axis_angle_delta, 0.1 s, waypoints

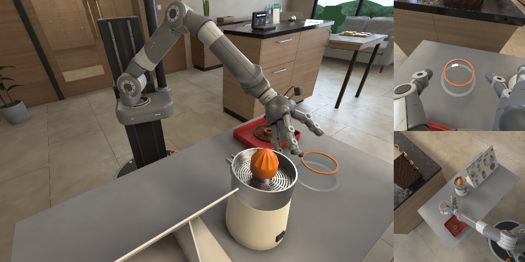R 682 531 132, 74 38 -55, 46 -89 1, 123, tips 0 -75 176, 30 124 157, 0 72 178, -30 125 157. Camera 1097 63 536, -81 20 -55, 27 96 -6

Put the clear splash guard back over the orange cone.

position: 0.9 0.5 -1.5; rotation: 0.75 -0.54 0.37 0.7; gripper: 12.4; thumb: 0.0 -0.1 0.0; index: 0.0 -0.1 0.1; middle: 0.0 0.0 0.0; ring: 0.0 -0.1 0.1
